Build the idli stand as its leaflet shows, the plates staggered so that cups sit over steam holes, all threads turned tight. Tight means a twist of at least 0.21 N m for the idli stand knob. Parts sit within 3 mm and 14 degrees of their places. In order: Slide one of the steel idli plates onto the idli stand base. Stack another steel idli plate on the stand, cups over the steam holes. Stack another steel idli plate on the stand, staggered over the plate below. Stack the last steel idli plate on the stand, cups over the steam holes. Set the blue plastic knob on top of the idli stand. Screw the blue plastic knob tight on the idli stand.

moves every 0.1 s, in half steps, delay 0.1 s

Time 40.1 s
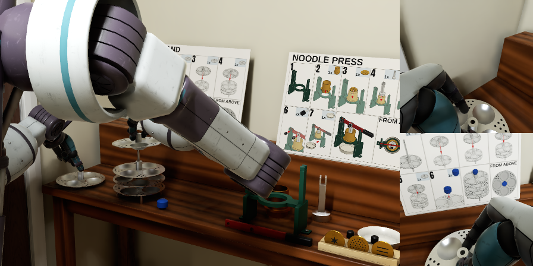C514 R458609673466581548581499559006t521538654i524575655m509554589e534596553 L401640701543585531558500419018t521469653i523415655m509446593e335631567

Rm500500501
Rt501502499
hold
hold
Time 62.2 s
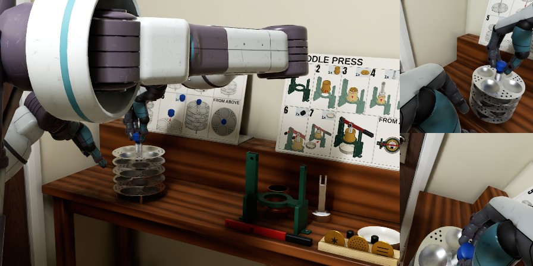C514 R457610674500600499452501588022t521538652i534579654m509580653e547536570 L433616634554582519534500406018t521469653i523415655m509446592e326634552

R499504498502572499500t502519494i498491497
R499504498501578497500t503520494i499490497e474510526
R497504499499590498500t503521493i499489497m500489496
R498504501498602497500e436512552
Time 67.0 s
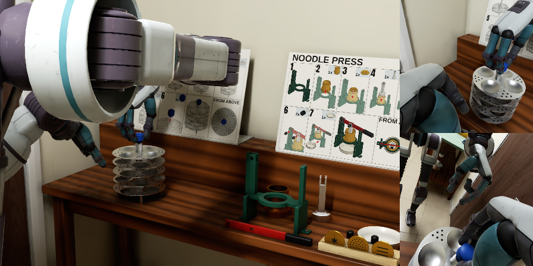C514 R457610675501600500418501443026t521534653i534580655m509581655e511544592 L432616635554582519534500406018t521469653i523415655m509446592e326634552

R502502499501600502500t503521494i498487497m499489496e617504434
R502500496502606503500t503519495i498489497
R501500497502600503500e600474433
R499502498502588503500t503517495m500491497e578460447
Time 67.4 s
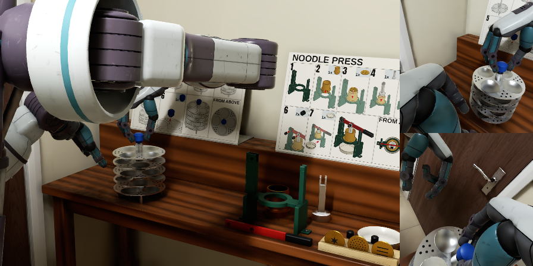C514 R457610675502600499400502506022t521536653i533578655m509579654e531544582 L433616634554582519533500406018t521469653i523415655m509446592e326635552

R498502497502576503500t502515496i499491498m500493498
R498502497502568503500t502513497i499492498m500494498
R500502496501564502500t502512497i499494498m500495498e527446479
R498502497501560502500t502510497m500495498
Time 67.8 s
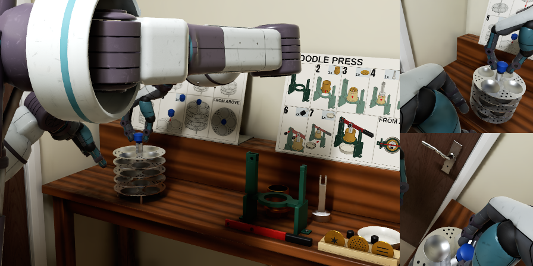C514 R457610675500600499417501556023t521535653i534578655m509579654e543536574 L433616635554582519533500406018t521469653i523415655m509446592e326635552

R498502497500558500500t503509498i499495499m500496499
R498504497500556500500e505472497
R498504497500556500500t503513497i499493498m499494498e505496497
R498504497500560500500
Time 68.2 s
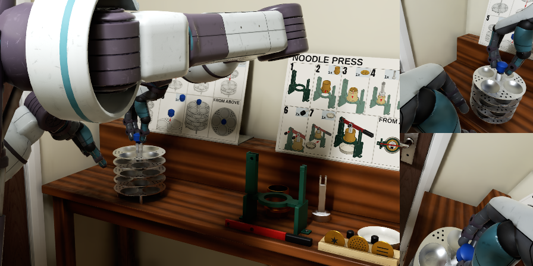C514 R457610675500600499446501584023t521535653i534578655m509579654e545526572 L433616634554582519534500406018t521469653i523415655m509446592e326634552

R498504497501564497500t503512497
R497504499501568497500
R494504499501574497500
R494504499499588498500e457512536
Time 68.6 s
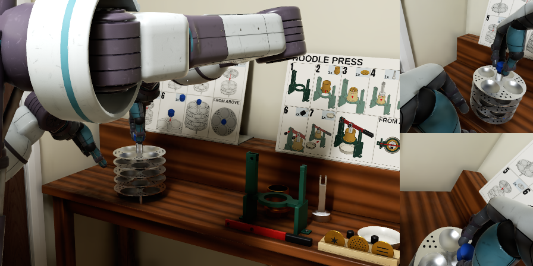C514 R457610674499600499489501599023t521535653i534578655m508579654e544527573 L433616634554582519534500406018t521469653i523415655m509446592e326635552

R496504500499600498500
R496504500500610496500e419512560
R496504500500610496500t502513497
R494502501500592496500e416514555
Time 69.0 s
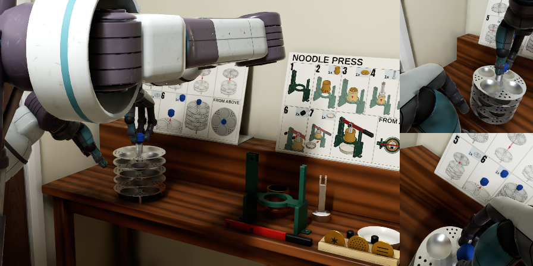C514 R457610674498600500556501583023t522535653i534578655m508579654e534530581 L433616634554582519534500406018t521469653i523415655m509446592e326634552

R497504502498566497500t501510498i499495499m500496499
R498504501498534497500t501503500i500499500m500499500
R497504499498506497500t501500500i500501500m500501500
R497502499499474498500t501499500
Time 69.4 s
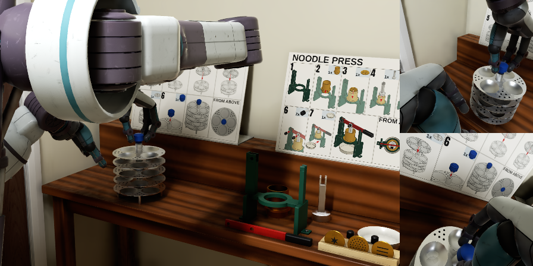C514 R456610674499600500583501555024t521534653i534578655m508579654e523533588 L433616635554582519534500406018t521469653i523415655m509446592e326635552

R498500501499448498500i500501500m500501500e540482477
R500498500500418500500t500499500i500501500
R500494500501396502500t500497500i500504500m500503500e581476445
R502494496501390502500t500494500i500507500m500506500
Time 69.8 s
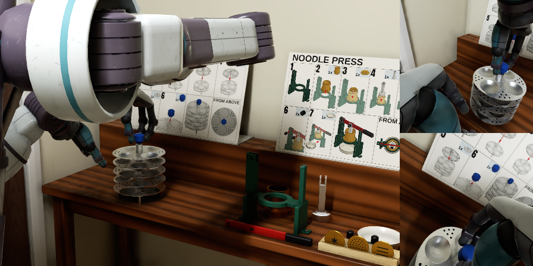C514 R456610675500600499553501585027t522533653i534580655m508581655e529530585 L433616635554582519534500406018t521469653i523415655m509446592e326635552

R503494498502394503500t500494500m501507500e571482444
R502498499502408503500t500497500i500504500m501504500e551474457
R503498501500422504500t499500500
R501498502500430504500t500501500m500499500e522482479
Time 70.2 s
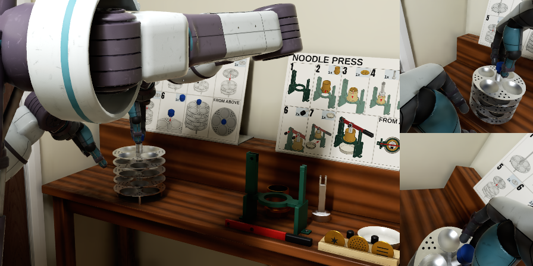C514 R456609674502600500486501599039t522528653i534587655m509588654e542526575 L433616634554582519534500406018t521469653i523415655m509446592e326635552

R503502501500434504500
R504498502500440504500
R502496503499442503500
R500500504499444503500
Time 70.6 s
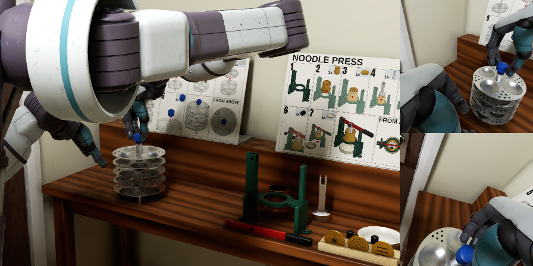C514 R457609674501600500444500583038t521529653i534587655m509587654e545524572 L433616635554582519534500406018t521469653i523415655m509446592e326635552

R499500503499442503500e497568502
R501500502499438503500
R501500502498432501500
R499500503500430500500
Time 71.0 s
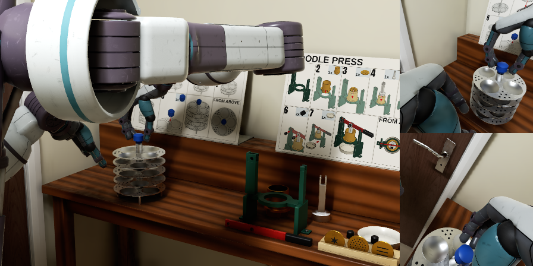C514 R457609674500600500415500552038t521529653i534587655m509587654e545534572 L433616634554582519534500406018t521469653i523415655m509446592e326635552

R498500501500422500500
R498502501497412499500
R499502503497400499500e403518567
R498502504497390499500
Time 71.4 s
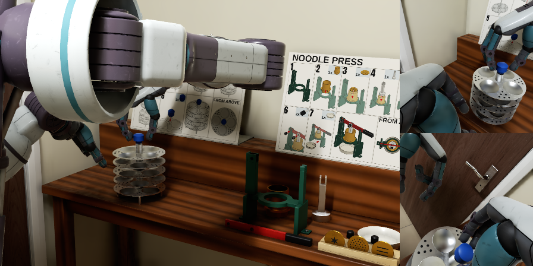C514 R457609674500600501400500497038t521529653i534587655m509587654e535544579 L433616634554582519534500406018t521469653i523415655m509446592e326635552

R497500502499394498500e376490573
R496498500498414497500
R498496501498442497500
R499500498498472497500
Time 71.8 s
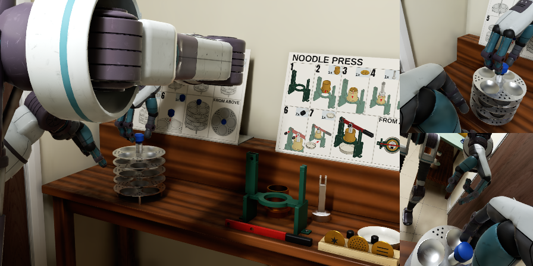C514 R457609675499600501423500436038t521529653i534587655m509587654e514544592 L433616635554582519534500406018t521469653i523415655m509446592e326634552

hold
hold
hold
hold
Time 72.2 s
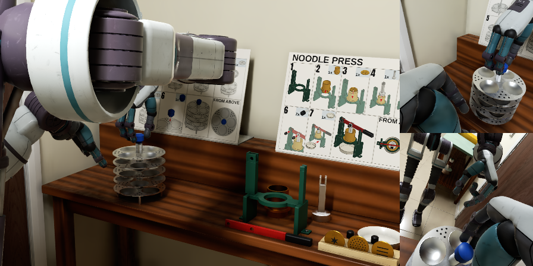C514 R457609675500600501428500431038t521529653i534587655m509587654e508543594 L433616635554582519534500406018t521469653i523415655m509446592e326634552

R502502496i500498500m500499500
R505502492t500504500i500494500m500495500
R506502494500502500500
Rt500504500i500494500m500495500
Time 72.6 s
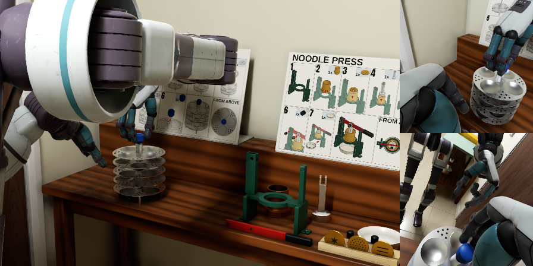C514 R457609674500600500428500431033t522531653i534584655m509584655e509544593 L433616635554582519534500406018t521469653i523415655m509446592e326634552

R498502501500506500500t500503500m500499500
R497506499500512500500t500503501
R500506500500530500500t500503500e534504486
R502504499498550501500t500501499i499497499m500498499
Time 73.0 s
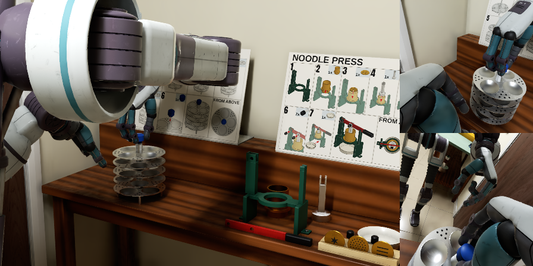C514 R457610674500600500423501436027t522534654i534580655m509582655e511544593 L433616635554582519534500406018t521469653i523415655m509446592e326634552

R502502499498580501500t500508498i499494499m500495499e591506453
R502502499500600500500t501514496i499491497m500492497
R502500499501606502500t502522494i498488497m499490497e613494428
R501500497502600503500t503520494e597474433
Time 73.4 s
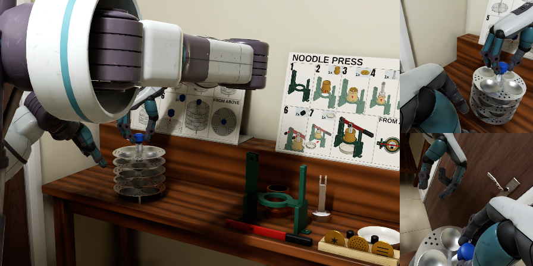C514 R457611674502600499401502488023t521536653i534578654m509580654e527545585 L433616634554582519533500406018t521469653i523415655m509446592e326635552

R501500497502590503500i498489497e578458444
R499500498502578503500t503517495
R499502498502570503500t502515496i499490497m500493497e540452470
R499502498501566502500t502513497i499492498m500494498
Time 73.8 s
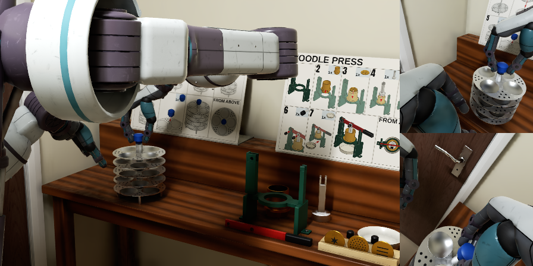C514 R457611674501600499412501547022t521536653i534578655m508579654e542538574 L433616634554582519533500406018t521469653i523415655m509446592e325634552

R499500498503562501500t502512497m500495498
R499502498502560499500t502511497i498493498e512462493
R501502497500558500500t502510498m500496499e508486495
R499502498500558500500t502509498i499494498
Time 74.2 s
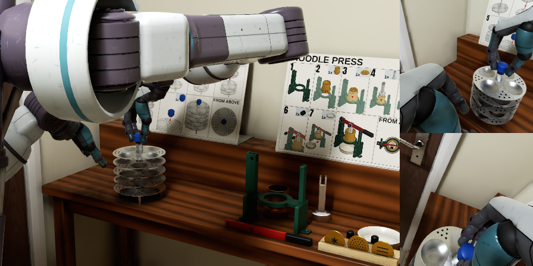C514 R457611674500600499440501580022t521536653i534578655m508580654e546527571 L433616634554582519534500406018t521469653i523415655m509446592e326634552

R499502498500562500500i499494498
R499502498501566497500t502509498
R499502498501568497500
R497502499501578497500e469512526
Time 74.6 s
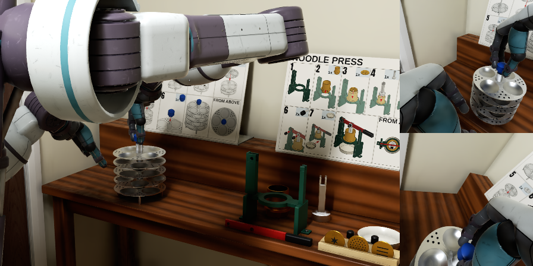C514 R457611674499600499479501598023t521536653i534578655m508580654e545527572 L433616635554582519534500406018t521469653i523415655m509446592e326635552

R497504499501592497500
R497502502501606497500e431512555
R497504502498612497500
R497502502498606497500e411514562
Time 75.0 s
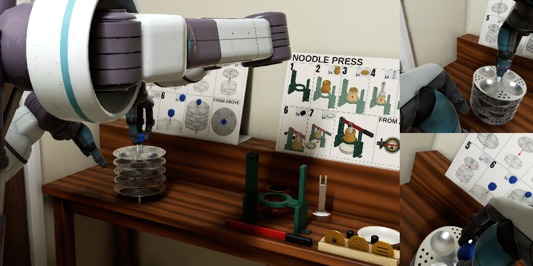C514 R457610674498600500544501590023t521536653i534578655m508580654e537530579 L433616634554582519534500406018t521469653i523415655m509446592e326634552

R496502500500586496500t502511497m500495498
R497502499500558496500t501506499i499496499m500497499
Rt500501500i500499500m500499500
R500502500498494497500t500499500i500501500m500501500
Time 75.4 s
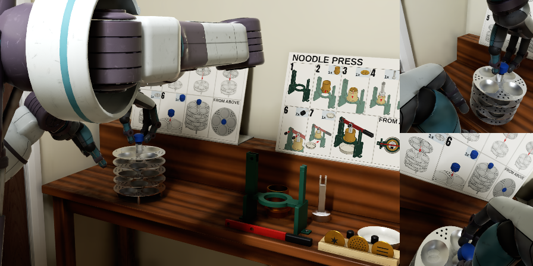C514 R456611674499600501583501555023t521535653i534578655m508580654e524534588 L433616635554582519534500406018t521469653i523415655m509446592e326635552

R500500500499466498500i500501500e520486487
R500498500499440498500t501499500i500501500m500501500
R499496498500418500500i500501500m500502500e568476458
R502496496501402502500t500495500i500504500m500505500
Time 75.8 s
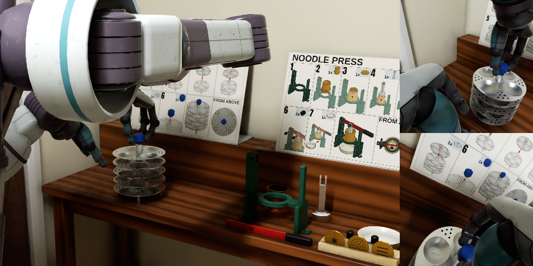C514 R456610674500600500564500577027t521533653i534580655m508581654e527532586 L433616635554582519534500406018t521469653i523415655m509446592e326634552

R503494498501396502500t500494500i500507500m500507500e579484441
R503494498502400503500t500496500m500505500
R502496499500410504500m501502500e549478458
R502500499500418504500e534472472
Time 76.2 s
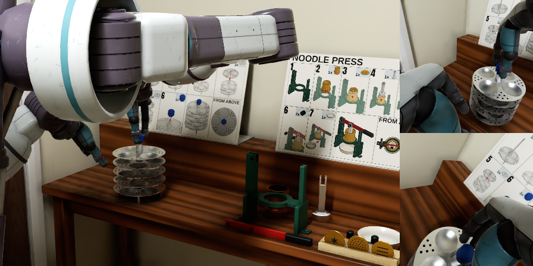C514 R456610674501600500500500600038t521528653i534586655m508588655e541528576 L433616635554582519533500406018t521469653i523415655m509446592e326634552

R501496502500426504500m500499500
R504498502500436504500m500499500
R504500502500440504500
R504498502501442502500
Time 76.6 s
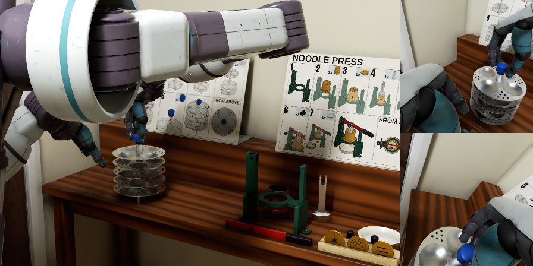C514 R457610674501600500452501588038t521528653i534587655m509587654e546524572 L433616635554582519534500406018t521469653i523415655m509446592e326635552

R501498502501442502500
R499498503499444503500e496562500
R501502502499444503500
R501502502498438501500
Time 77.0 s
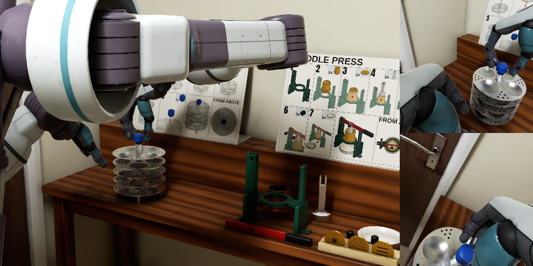C514 R457609674500600500422500562038t521528653i534587655m509587654e546531571 L433616634554582519534500406018t521469653i523415655m509446592e326635552

R501502502500428500500
R498500501500420500500
R499500503500410500500e428530552
R499500503499402498500
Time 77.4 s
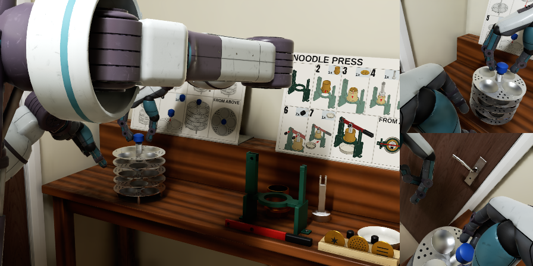C514 R457610674500600501401500515038t521528653i534587655m509587654e540543576 L433616634554582519534500406018t521469653i523415655m509446592e326634552

R499500503499398498500
R498504501496400498500e385496572
R498502501496414498500
R498498501498432497500
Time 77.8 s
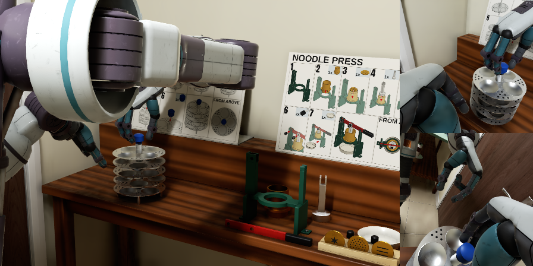C514 R457610674498600501415499448038t521528653i534587655m509587654e521545588 L433616635554582519534500406018t521469653i523415655m509446592e326635552

R500496500500462496500
R500498500500486496500
R502500499
hold
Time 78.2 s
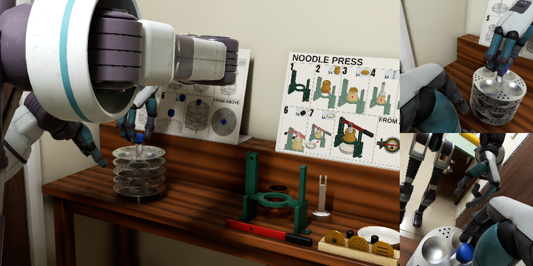C514 R457610674499600500429500430038t521528653i534587655m509587654e510544593 L433616634554582519534500406018t521469653i523415655m509446592e326635552

hold
hold
Rt500503500i500496500m500496500
R501500497t500505500i500494500m500495500
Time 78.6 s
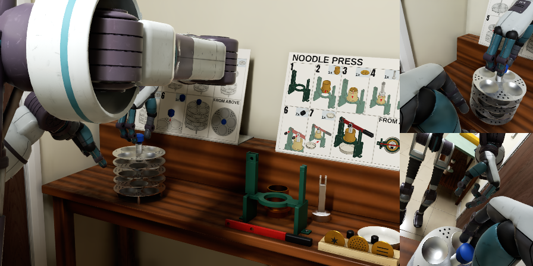C514 R457610674500600500429500430038t521528653i534587655m509587654e509544594 L433616635554582519534500406018t521469653i523415655m509446592e326635552

Ri500494500m500495500
R502500499500502500500t500504500i500495500m500495500
R500502500500506500500t500503500m500499500
R500504500500512500500t500503500
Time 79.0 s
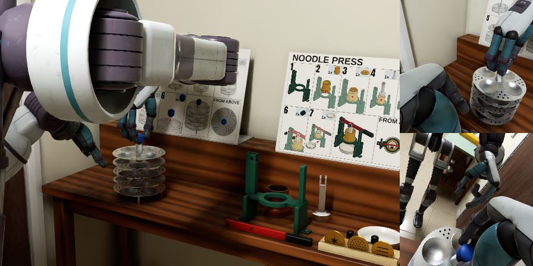C514 R457609674500600500428500430027t521534653i534580655m509582655e510544593 L433616635554582519534500406018t521469653i523415655m509446592e326635552

R501506502500530500500t500503499i499497499m500497499e531500485
R503506501500550500500t501511497i499493498m499493498
R502504499500580500500t501515496i498491497m499492497
R502504499500602500500t502515496i498491497m499492497e611508433
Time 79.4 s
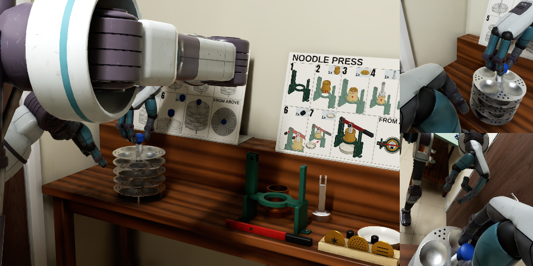C514 R457610674501600500413501451023t521536653i534578655m509580654e516544591 L433616635554582519533500406018t521469653i523415655m509446592e326635552

R502502499501606502500t502516495i498491497m500492497
R502500499502600503500t502517495i499490497e598474434
R499502498502590503500e579458446
R501500497502578503500t503518495
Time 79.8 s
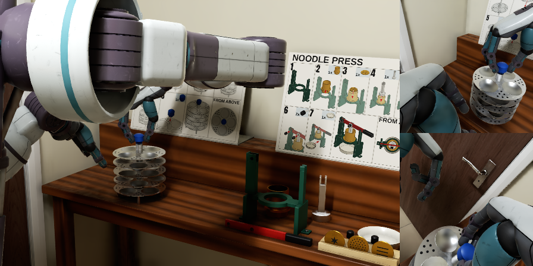C514 R457611674502600499402502520022t521536652i534578654m509579654e536543579 L433616634554582519533500406018t521469653i523415655m509446592e325635552

R499502498502568503500e542454469
R499502498501564502500
R499502498501562502500t503517496i498492498
R498502497501560502500
